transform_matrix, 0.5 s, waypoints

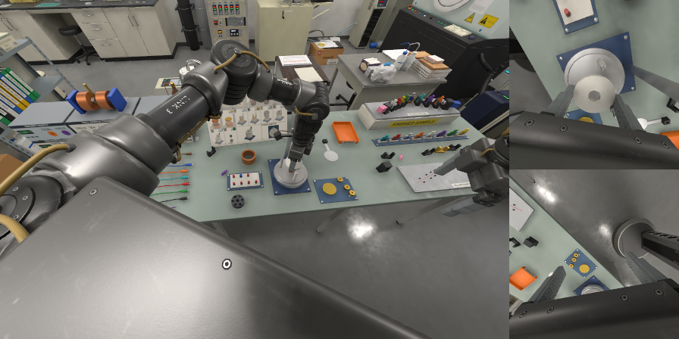R 480 -311 1182, 0 0 -100, -100 0 0, 110. L 572 56 983, 0 0 -100, 100 1 0, 70. Base. Camera 116 29 1547, 51 23 -82, 41 -91 0
right matrix: 0.002 -1.000 0.003 0.480 -1.000 -0.002 0.000 -0.311 0.000 -0.003 -1.000 1.182; gripper: 0.110
left matrix: -0.009 1.000 -0.001 0.572 1.000 0.009 -0.001 0.056 -0.001 -0.001 -1.000 0.983; gripper: 0.070
base: 0.000 0.000 0.000

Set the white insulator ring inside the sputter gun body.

right matrix: 0.002 -1.000 0.003 0.480 -1.000 -0.002 0.000 -0.310 0.000 -0.003 -1.000 1.181
left matrix: -0.008 1.000 -0.001 0.573 1.000 0.008 -0.001 0.056 -0.001 -0.001 -1.000 0.951; gripper: 0.060
